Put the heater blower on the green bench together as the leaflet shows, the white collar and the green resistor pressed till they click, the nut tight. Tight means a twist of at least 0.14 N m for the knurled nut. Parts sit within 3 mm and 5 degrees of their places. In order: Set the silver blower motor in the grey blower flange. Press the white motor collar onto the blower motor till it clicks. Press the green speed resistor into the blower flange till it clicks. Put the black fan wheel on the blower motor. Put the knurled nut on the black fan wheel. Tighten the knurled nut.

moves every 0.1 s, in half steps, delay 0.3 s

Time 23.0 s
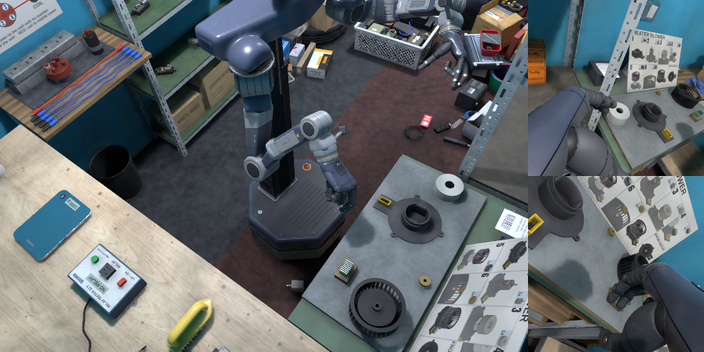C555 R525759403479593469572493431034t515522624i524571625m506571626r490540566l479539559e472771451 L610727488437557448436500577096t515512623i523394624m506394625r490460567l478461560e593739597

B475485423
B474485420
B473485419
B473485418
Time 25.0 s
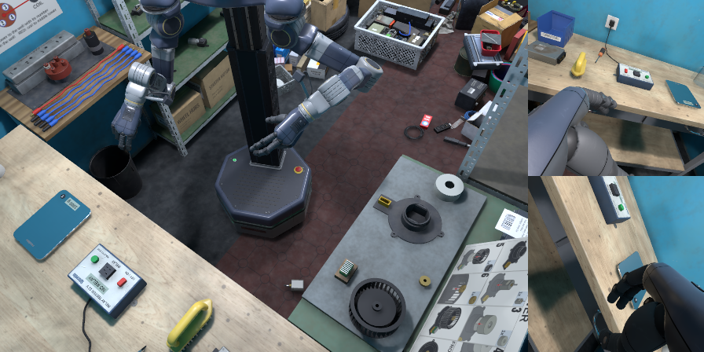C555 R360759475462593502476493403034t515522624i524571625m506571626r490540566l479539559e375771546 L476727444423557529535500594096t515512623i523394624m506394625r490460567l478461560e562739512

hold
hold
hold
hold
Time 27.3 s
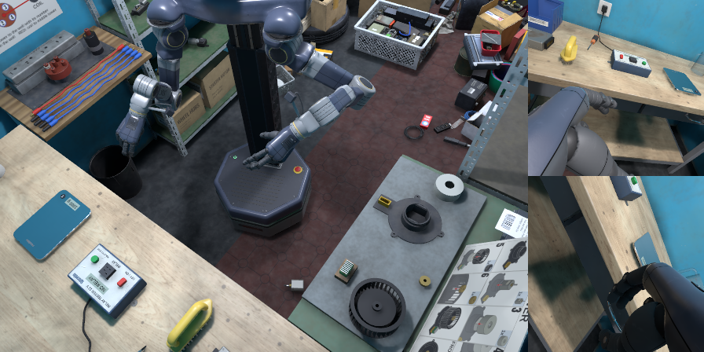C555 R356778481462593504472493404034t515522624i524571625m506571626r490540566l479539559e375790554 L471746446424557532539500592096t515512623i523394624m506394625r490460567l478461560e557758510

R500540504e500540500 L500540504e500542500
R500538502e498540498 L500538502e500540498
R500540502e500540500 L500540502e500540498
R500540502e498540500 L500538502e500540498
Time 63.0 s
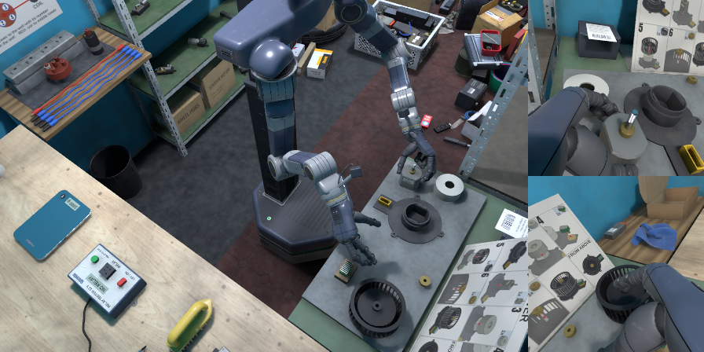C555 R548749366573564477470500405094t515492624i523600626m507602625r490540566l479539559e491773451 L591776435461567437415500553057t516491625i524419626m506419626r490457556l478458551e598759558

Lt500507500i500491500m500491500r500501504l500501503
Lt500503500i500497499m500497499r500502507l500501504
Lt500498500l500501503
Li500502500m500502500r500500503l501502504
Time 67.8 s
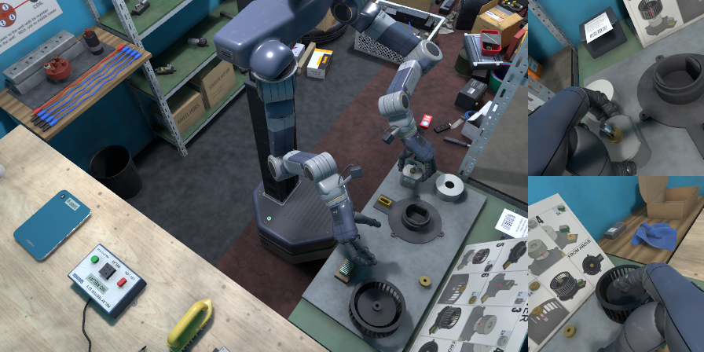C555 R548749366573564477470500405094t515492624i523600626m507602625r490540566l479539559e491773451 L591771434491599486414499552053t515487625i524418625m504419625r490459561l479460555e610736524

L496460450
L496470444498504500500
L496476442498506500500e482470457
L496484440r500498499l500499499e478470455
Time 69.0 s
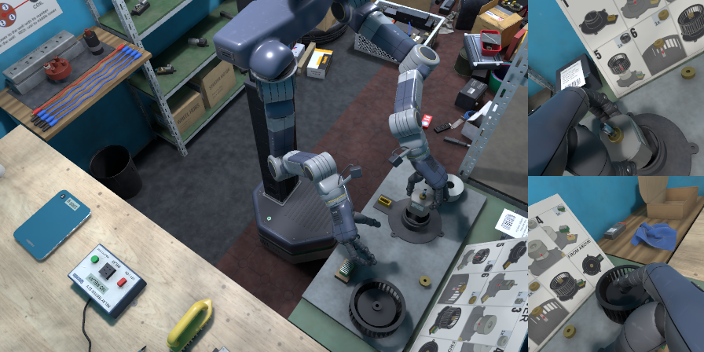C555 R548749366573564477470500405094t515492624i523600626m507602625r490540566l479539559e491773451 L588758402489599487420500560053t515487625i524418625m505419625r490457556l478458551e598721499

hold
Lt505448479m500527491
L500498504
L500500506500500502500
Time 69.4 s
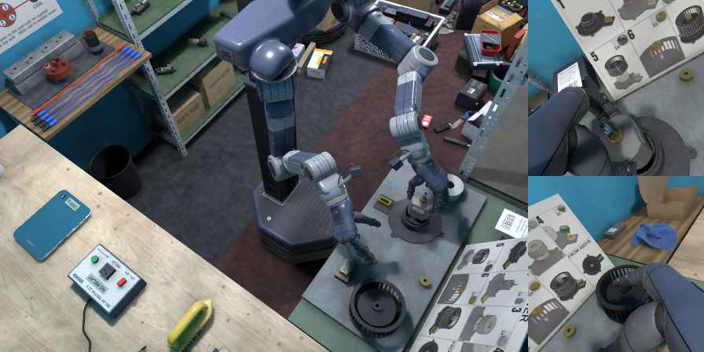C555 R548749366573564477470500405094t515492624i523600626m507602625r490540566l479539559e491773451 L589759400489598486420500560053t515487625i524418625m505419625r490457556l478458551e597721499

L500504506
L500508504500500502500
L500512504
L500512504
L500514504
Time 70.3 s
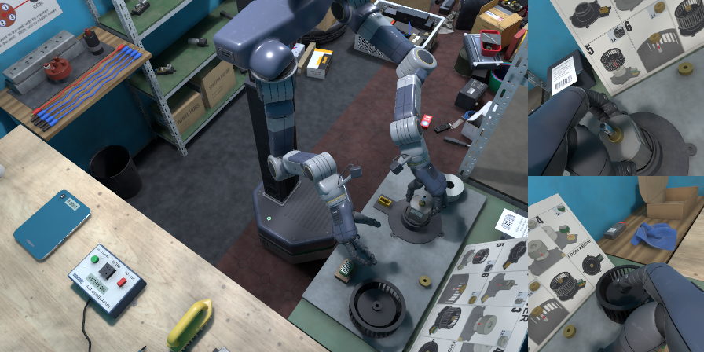C555 R548749366573564477470500405094t515492624i523600626m507602625r490540566l479539559e491773451 L589764401488598487420498560053t515487625i524418625m505419625r490457556l478458551e597723499

L498514504
L498506504
L500502504
hold
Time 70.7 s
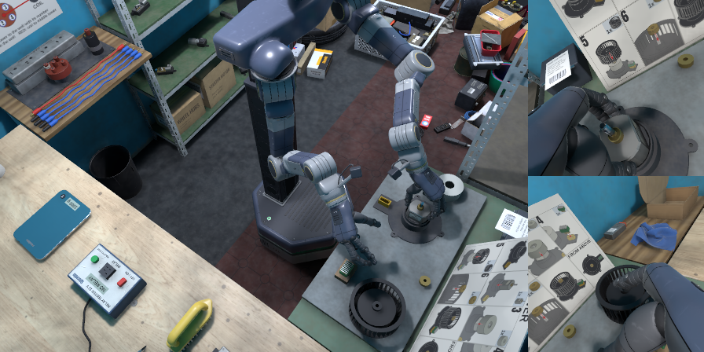C555 R548749366573564477470500405094t515492624i523600626m507602625r490540566l479539559e491773451 L589770401488598487420498560053t515487625i524418625m505419625r490457556l478458551e596726500

hold
hold
L498502504t502471494i498515498m501514497
L498500504t500499500i500499500m500500501
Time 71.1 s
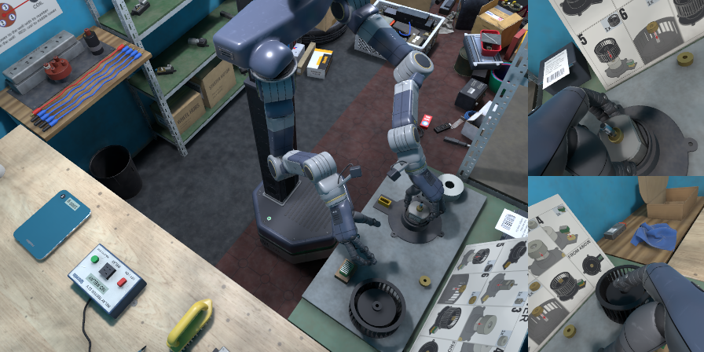C555 R548749366573564477470500405094t515492624i523600626m507602625r490540566l479539559e491773451 L589771401489598486420499560053t515487625i524418625m505419625r490457556l478458551e596727500

Lt500501500i500498500m500498500
L500498502t500502500i500497500m500497500
L500494502t501502499i500497500m500496500
L500486502t501508499i500493500m500492500r500501502l500501501
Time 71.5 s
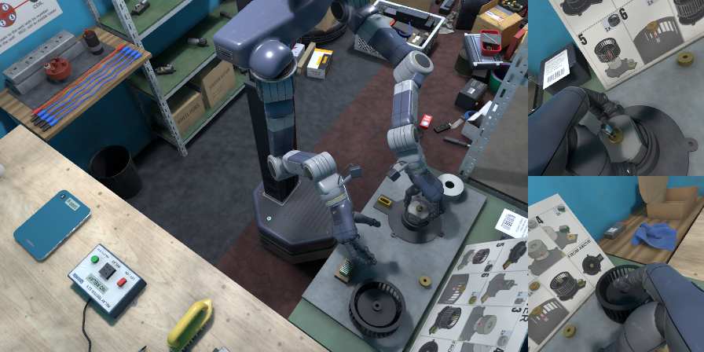C555 R548749366573564477470500405094t515492624i523600626m507602625r490540566l479539559e491773451 L589771401489598486420499560055t515489625i524418625m505419625r490457556l478458551e596727500

L500472504t501515499i500485500m500485500r500503503l501503503e506482496
L500456508t500510500i500489500m501489500r500502506l500501504
L501444524498500502500t500504500i500497499m501496500r500501504l500501503
L504438542494500506500t500499500i500503499m501502500l501501506
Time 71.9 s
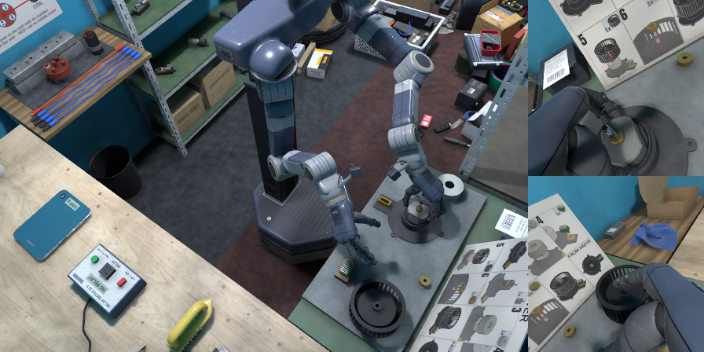C555 R548749366573564477470500405094t515492624i523600626m507602625r490540566l479539559e491773451 L589770401488598487420499560064t515493624i524413626m505414625r490457556l478458551e596727500

L507438564490500508500t500498501i500503500r500500502
R502496506 L509442582486500509500r500500502e555514568
R509490514 L512448595486500511500r500500502e555520582
R519484527 L516454601485500513500r500500502e545526588
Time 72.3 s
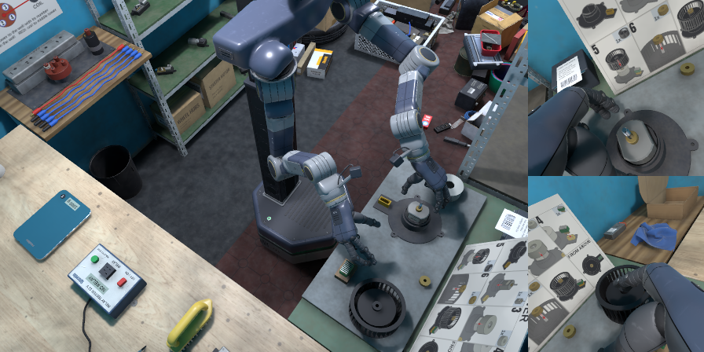C555 R548749366573564477470500405094t515492624i523600626m507602625r490540566l479539559e491773451 L589759405487598484420499560083t515502624i524405625m506405625r490460561l478461556e601724503

R536476545 L520458601485500513500r500500502e536532593
R550472562500500498500 L522462603486500511500r500500502e526536597
R559476574 L524466605486500511500e518536601
R563484581498500498500 L524468605485502513500e508538604
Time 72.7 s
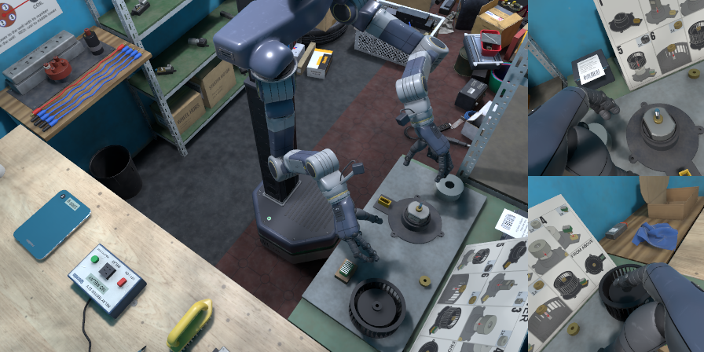C555 R550747369573564477470500405094t515492624i523600626m507602625r490540566l479539559e492773450 L592748424479594473420499560080t515501625i524406625m506406625r490460564l479461559e612728520

R565492583 L526470605485502513500e496540606
R565500583 L526472605486500511500e484542605
R565508581500500498500 L526476603486500511500e472542605
R565514579 L528478603486502511500
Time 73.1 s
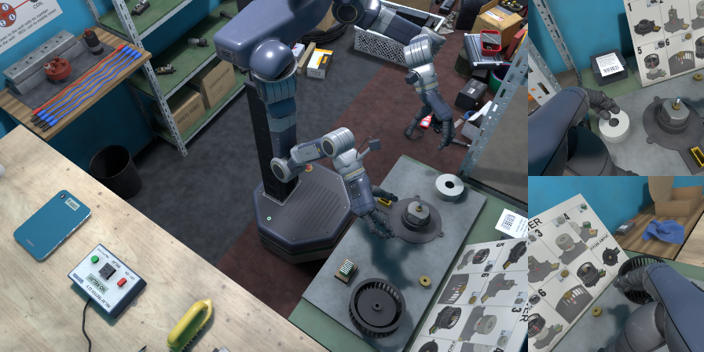C555 R563742383574563476470500405094t515492624i523600626m507602625r490540566l479539559e495773450 L597740445471588463420499560080t515501625i524406625m506406625r490460566l479461559e617736542

R565522577 L530478603486502511500
R565528573500498498500 L532478603486500511500
R563536571 L534480603484500511500
R563542567500500498500 L534482603483502513500e434534561
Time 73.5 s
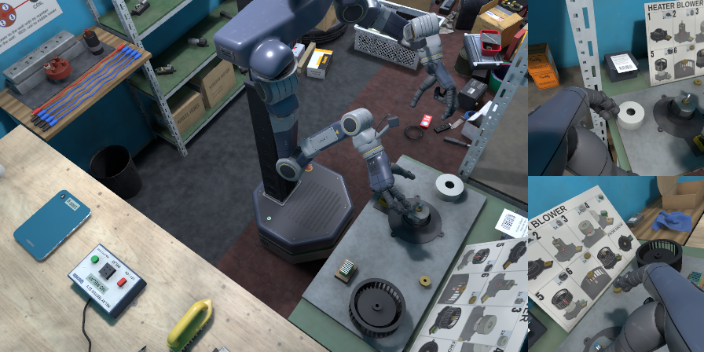C555 R578744401574562476469500405094t515492624i523600626m507602625r490540566l479539559e499773451 L603734468464581453420499560080t515501625i524406625m506406625r490460566l479461559e611746565

R562550560 L536484601485502513500e440526550
R560558554 L538486600486500511500e447520536
R554564544500498498500 L538488594486500511500e455516526
R547566536 L539492586486500509500e467508521
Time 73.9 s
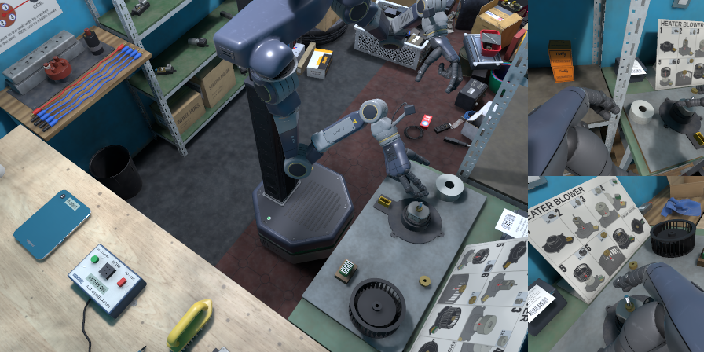C555 R593752416575561476469500405094t515492624i523600626m507602625r490540566l479539559e504773452 L610729490457571444420499560080t515501625i524406625m506406625r490460566l479461559e596755581

R531554525 L531494565490502508500
R517534515500500498500 L520496541494502506500
R508516504 L509498518
L500498504
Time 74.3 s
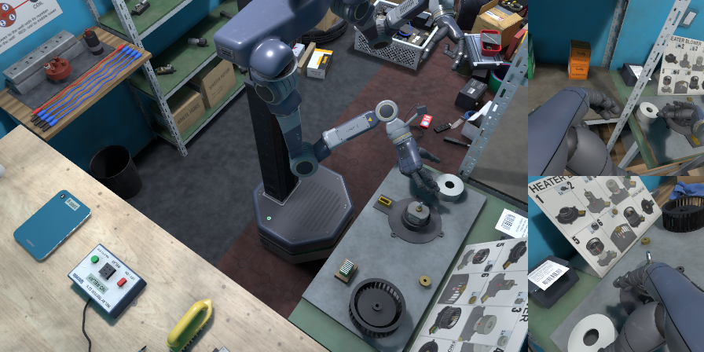C555 R605766427576561476470500405094t515492624i523600626m507602625r490540566l479539559e507772453 L619727510452560436420500560080t515501625i524406625m506406625r490460566l479461559e586759588

hold
hold
hold
hold
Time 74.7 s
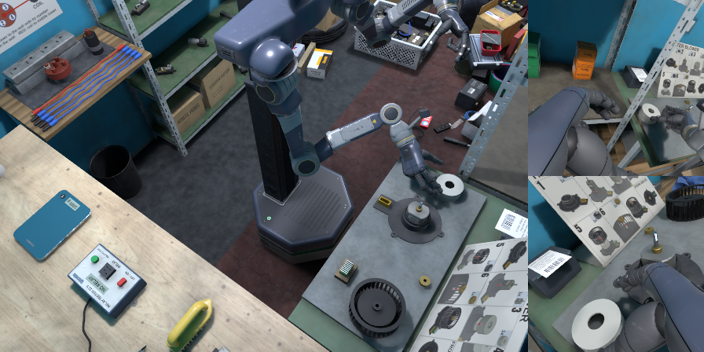C555 R609770428576560476469500405094t515492624i523600626m507602625r490540566l479539559e508772454 L622726515450557435421499561080t515501625i524406625m506406625r490460566l479461559e585759589

R496500498
L496498496
R496500498
hold
hold
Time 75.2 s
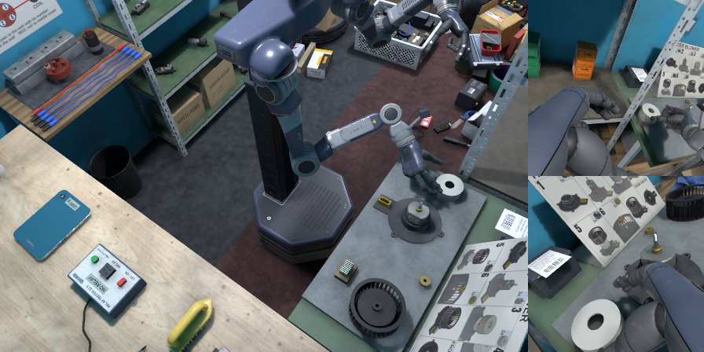C555 R608770428576560476470500405094t515492624i523600626m507602625r490540566l479539559e508772454 L622726515450557435421499561080t515501625i524406625m506406625r490460566l479461559e585758589

hold
R504510498t500503501i500503499m500498500
R512524494t500508502i500501500m500495501r500500499l500501499
R522532491500500502500t500502500i500503499m500498500r499500500l500501500
R528536489t500507501i500499500m500497500r500500499l500500499
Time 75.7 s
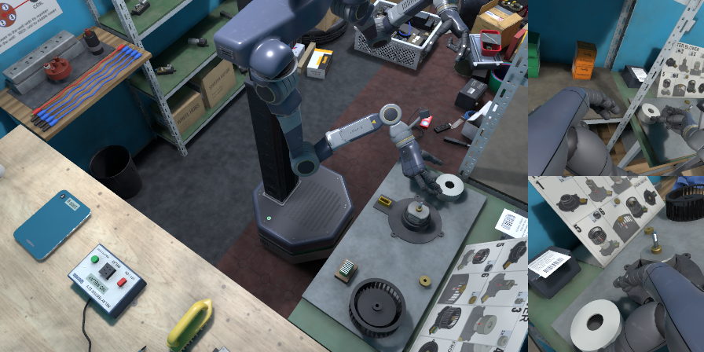C555 R608771428576560476470500405094t515492624i523600626m507602625r490540566l479539559e507772454 L622726515450557435421499561080t515501625i524406625m506406625r490460566l479461559e586758589

R524528491t500512501i500495501m500494500r500500497l501500497
R514516495t500496499i500500499m500502500r500500501l500500501
R504506498i500502499
Rr500500502l500500502
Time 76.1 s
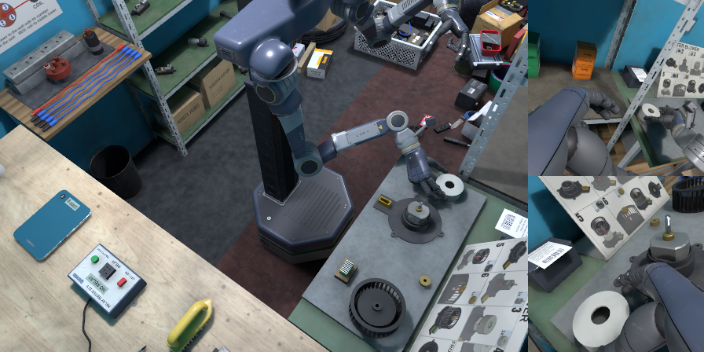C555 R614778426575561476470500405085t515499626i523600626m507598625r490540565l478539559e510771453 L622726515450557435421499561080t515501625i524406625m506406625r490460566l479461559e585758589

hold
hold
R502498496t500504500i500496500m500496500
R504498492t500512500i500488500m500488500
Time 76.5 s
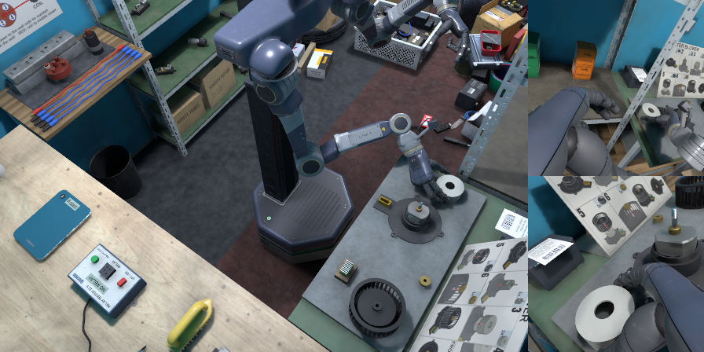C555 R616780426575561476470500405091t515494624i523600625m507600625r490540566l479539559e511771452 L622726515450557435421499561080t515501625i524406625m506406625r490460566l479461559e585758589

Rt500512500i500488500m500488500
Rt500510500i500489500m500488500
Rt501509501i500497501m500497500
Rt502532499i499487501m499488499r500500498l500500498
Rt504552491i498477499m499479496r500500497
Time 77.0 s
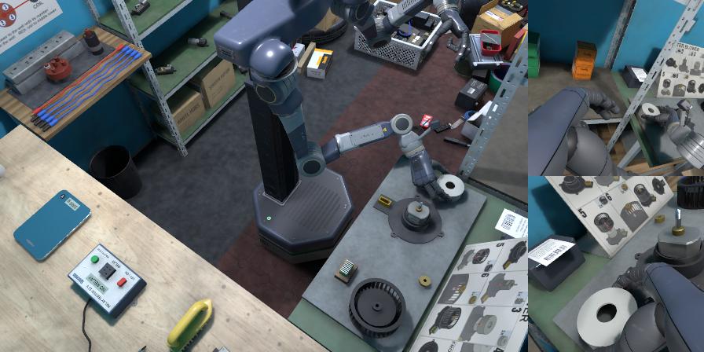C555 R617780425575561476470500405076t515501624i523592625m507591625r490540566l479539559e512770452 L622726515450557435421499561080t515501625i524406625m506406625r490460566l479461559e585758589

Rt504556486i498472497m499474494r500500497l501500497
R496490498i498471497m500473494r500500497
R496480498r500500497l501501498e502496490
R490458494500496498500r500500497l501501498e503496486
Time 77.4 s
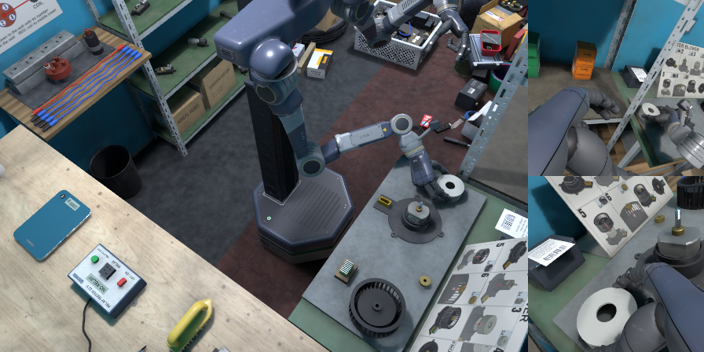C555 R616780425575561476470500405073t515503625i523591626m506590626r490540564l478539558e512770452 L622726515450557435421499561080t515501625i524406625m506406625r490460566l479461559e585758589

R484436489500494498500r500500497l500500498e500496488
R475420481500494500500l500500498
R465412473500492500500r500501497l500500498
R453416462500490500500
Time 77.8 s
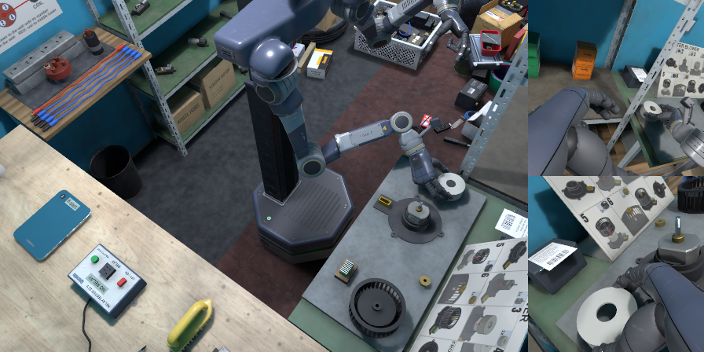C555 R616777425576561476470500405072t515504625i523591626m506590625r490540561l479540555e512770450 L622726515450557435421499561080t515501625i524406625m506406625r490460566l479461559e585758589

R444426454500490500500l500501498
R434442447500492500500
R428460441500492500500t503555486r499501499
R428484441500490500500
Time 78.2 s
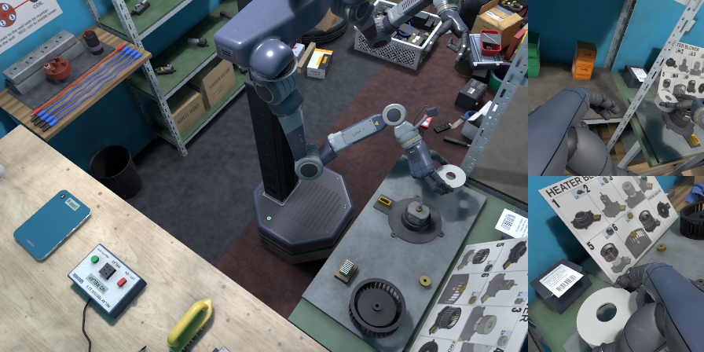C555 R609757419577561482477500403072t515504625i523591626m506590625r491541557l479540553e510770448 L622726515450557435421499561080t515501625i524406625m506406625r490460566l479461559e585758589

R432500445500492498500
R448510458498494498500
R465512473
R482508487
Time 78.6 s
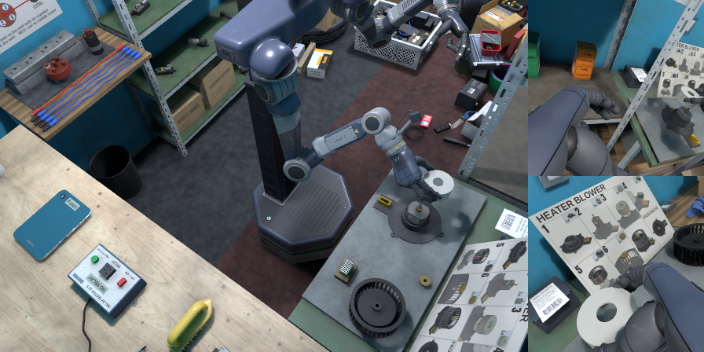C555 R594748407578561487484500401072t514504625i523591626m506590625r490542556l478541551e502772449 L622726515450557435421499561080t515501625i524406625m506406625r490460566l479461559e585758589

hold
hold
hold
R498508502502500502500
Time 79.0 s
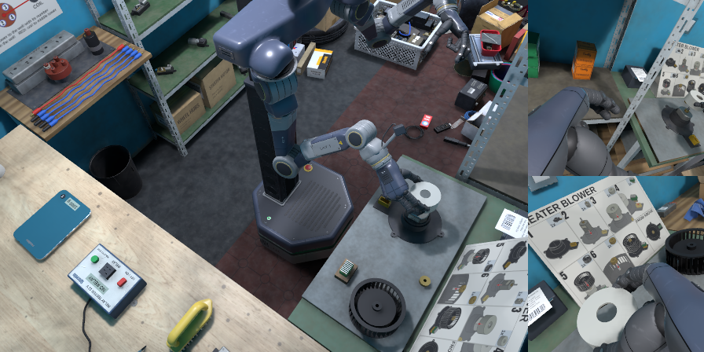C555 R586750400579560489487499401072t514504625i523591626m506590625r490542556l478541551e496774454 L622726515450557435421499561080t515501625i524406625m506406625r490460566l479461559e585758589

R498518502
R498536500502500500500
R498550500502500500500
R496558500
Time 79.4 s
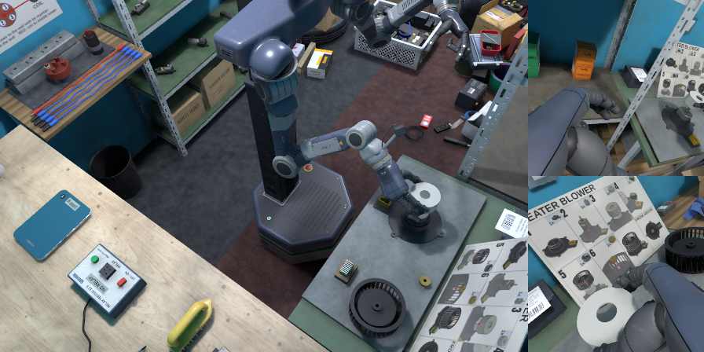C555 R586752401578561489487500401072t514504625i523591626m506590625r490542556l478541551e496774455 L622726515450557435421499561080t515501625i524406625m506406625r490460566l479461559e585758589

R496556500
R496544500
R498532500
R498522500
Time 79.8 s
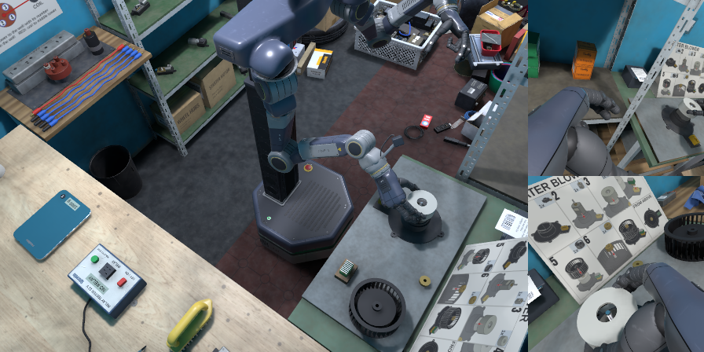C555 R586763400578562490487501401072t514504625i523591626m506590625r490542556l478541551e492775461 L622726515450557435421499561080t515501625i524406625m506406625r490460566l479461559e585758589

R498512500
hold
hold
R498500502t505555486i498471497r500501499l500501500
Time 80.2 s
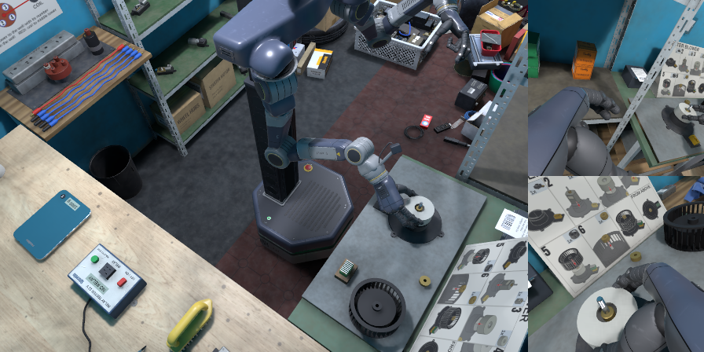C555 R586770400578562490487501401072t514504625i523591626m506590625r490542556l478541551e489776466 L622726515450557435421499561080t515501625i524406625m506406625r490460566l479461559e585758589

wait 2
R498508500
R496516500
R496520500
R498526500
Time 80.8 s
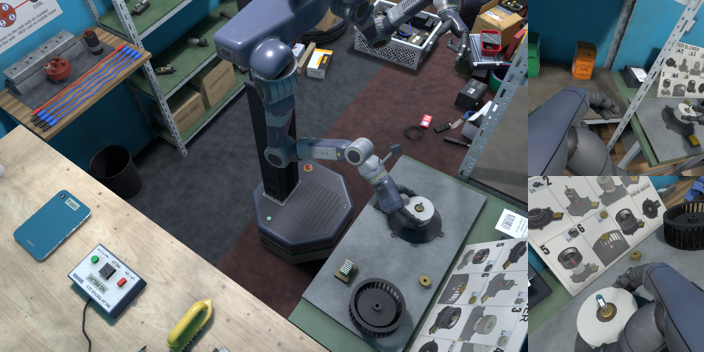C555 R586770401578562490487501401072t514504625i524591626m507590625r490543556l478542551e489776467 L622726515450557435421499561080t515501625i524406625m506406625r490460566l479461559e585758589

R498530502
R500530502
R500532500
R500532502
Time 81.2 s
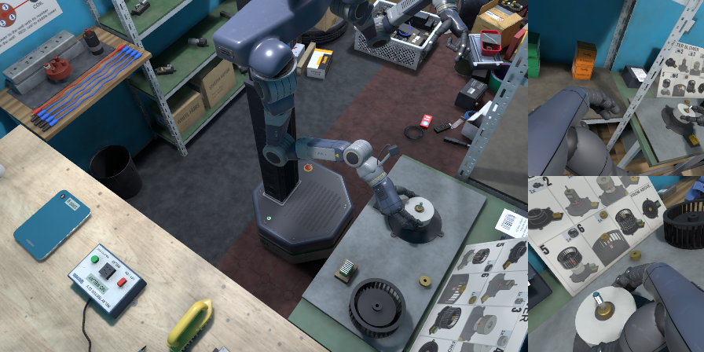C555 R586772400579560489487499401072t518503625i525591626m508590625r490543556l478542551e488776468 L622726515450557435421499561080t515501625i524406625m506406625r490460566l479461559e585758589

R500534502 L500500498
hold
R502534500
hold
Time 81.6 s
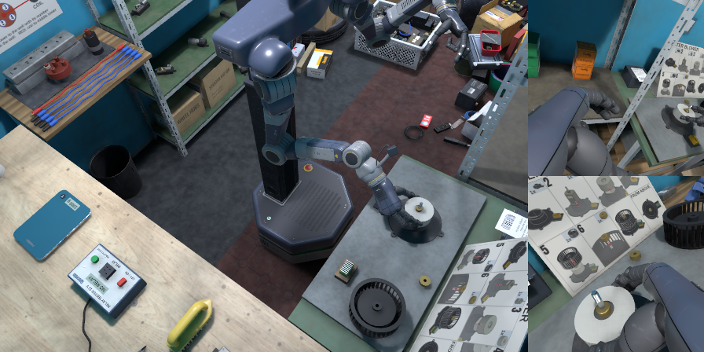C555 R586772400580560489487498401072t520503625i526591625m508590625r490543556l478542551e487776469 L622726515450557435421499561080t515501625i524406625m506406625r490460566l479461559e585758589

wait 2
R502520500t499530497i498486500m498486498
R502508500t500501500i500500501m500499500
R502506500t500498500i500501500m500501500
R500506500504500502500t500498500i500502500m500502500
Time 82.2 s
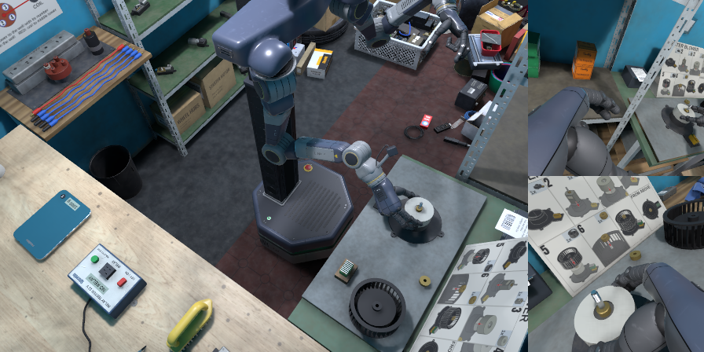C555 R586772400580560489487498401072t520503625i526591625m508590625r490543556l478542551e487776469 L622726516450557435421500561080t515501625i524406625m506406625r490460566l479461559e585758589

R492496502t500498500i500503500m500503500
R482486503t499493500i499507500m500508501r500499502l500499501
R470470499500502502500t497492500i499507500m499509501r500498506l501498505
R462458493502506502500t496495499i498504499m498506500r500499504l500499503
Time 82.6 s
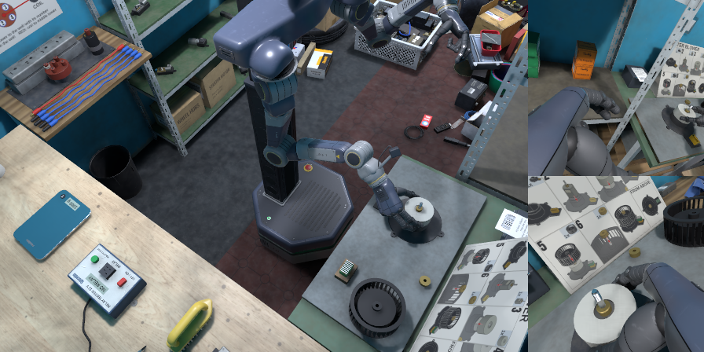C555 R586773400578562490487501401078t520500625i526594626m508593625r490543556l478542551e488776468 L622726515450557435421499561080t515501625i524406625m506406625r490460566l479461559e586758589

R455444478504510506500i499501500r500499503l501499505
R447438464504516510500t498500500r500499505l501499504
R436442453504518512500
R426452447506520512500r500501503l500500502
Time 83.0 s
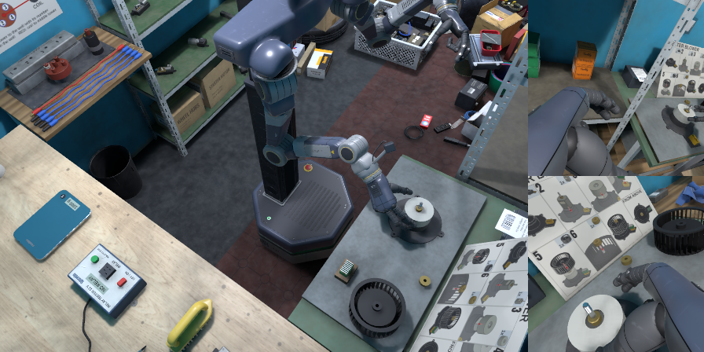C555 R580766400577563489484502401093t517493624i524601625m507601625r490541560l478540555e488776469 L622726515450557435421499561080t515501625i524406625m506406625r490460566l479461559e585758589

R418466443506520512500r500500502l500500501
R414480443506520512500r500500501
R412492445505522514500
R412504445505522514500
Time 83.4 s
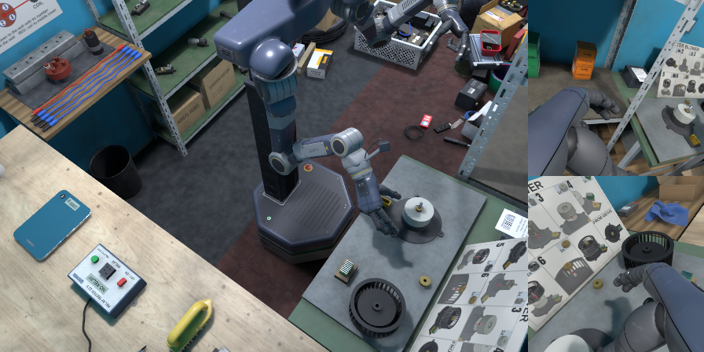C555 R565754389569570480470503405094t515492624i524601626m507601625r490540565l479539559e493775458 L622726515450557435421499561080t515501625i524406625m506406625r490460566l479461559e585758589

R414520447505522514500
R416532449504520512500
R424544455504520512500
R433548463504520512500
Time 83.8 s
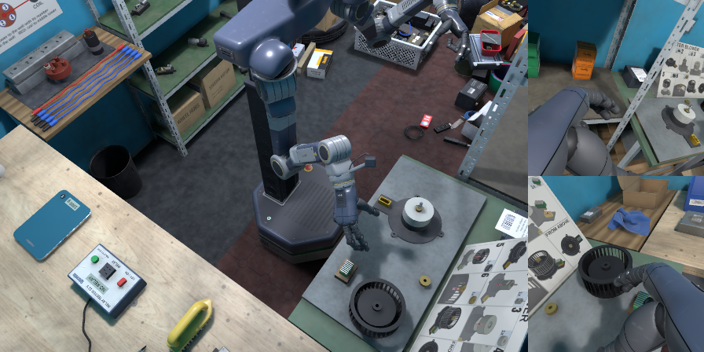C555 R545754376558577474455503411094t515492624i524601626m507601625r490540566l479539559e494774453 L622726515450557435421499561080t515501625i524406625m506406625r490460566l479461559e585758589

R453542474504514510500
R471530483502510506500
R484516493
hold
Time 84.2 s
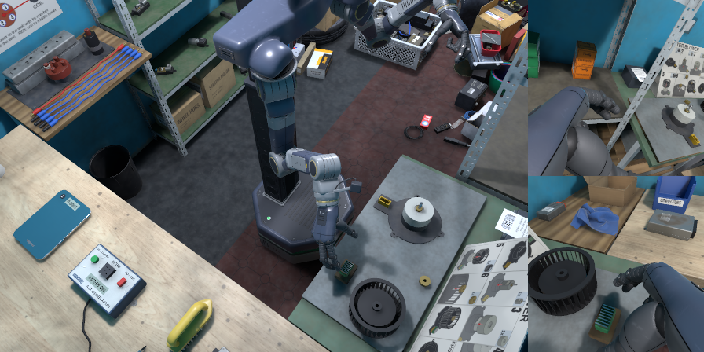C555 R530764367546583469442502418094t515492624i524601626m507601625r490540566l479539559e492774455 L622726515450557435421499561080t515501625i524406625m506406625r490460566l479461559e585758589

hold
hold
hold
hold
R500500500
